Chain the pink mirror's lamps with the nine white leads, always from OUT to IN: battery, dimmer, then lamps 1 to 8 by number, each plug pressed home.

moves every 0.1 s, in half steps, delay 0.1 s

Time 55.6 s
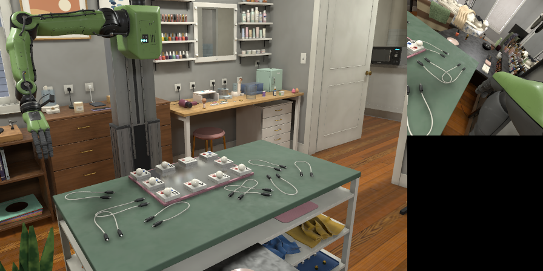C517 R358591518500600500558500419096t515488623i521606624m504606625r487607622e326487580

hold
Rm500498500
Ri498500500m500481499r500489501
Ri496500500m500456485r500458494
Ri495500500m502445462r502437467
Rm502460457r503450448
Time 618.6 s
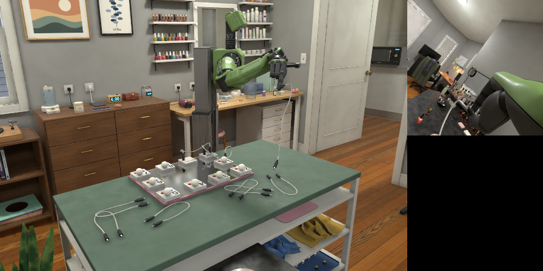C517 R569543544486577437484436425000t513537624i516559625m507544565r490542558e526550638

B464498573
B464498574
R500498500 B466498573
B470498565
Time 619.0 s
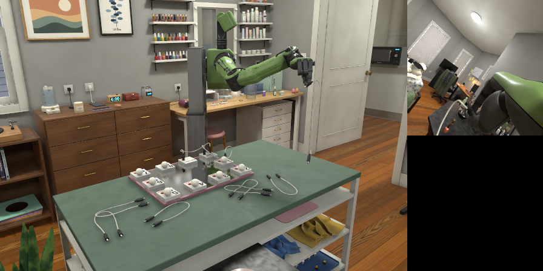C517 R600543560500577436499436423000t513537624i516559625m507544565r490542558e539550643

R503500500 B475498553
B481499538
R499500498 B489499521
R497500497
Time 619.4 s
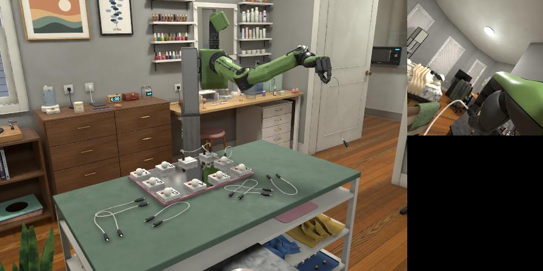C517 R622542577510577437512436424000t513537624i516559625m507544565r490542558e548550648

R500500497
hold
hold
hold
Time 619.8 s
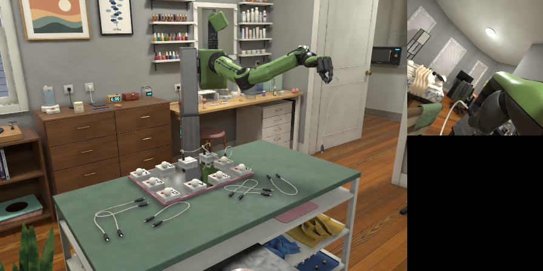C517 R623543578510577437513436424000t513537624i516559625m507544565r490542558e548550649

hold
hold
hold
hold
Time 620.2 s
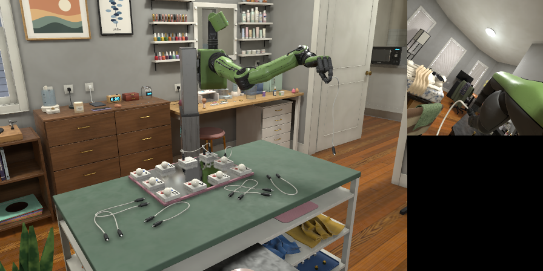C517 R622542578510577437513436424000t513537624i516559625m507544565r490542558e548550649

hold
hold
hold
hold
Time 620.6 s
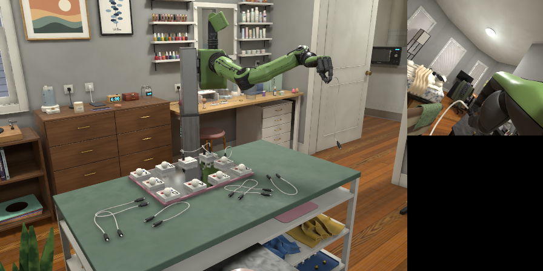C517 R623542578510577437513436424000t513537624i516559625m507544565r490542558e548550649

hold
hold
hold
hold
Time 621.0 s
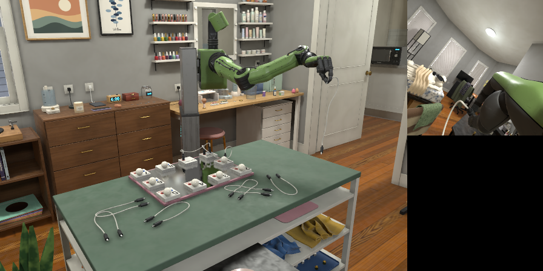C517 R623542578510577437513436424000t513537624i516559625m507544565r490542558e548550649

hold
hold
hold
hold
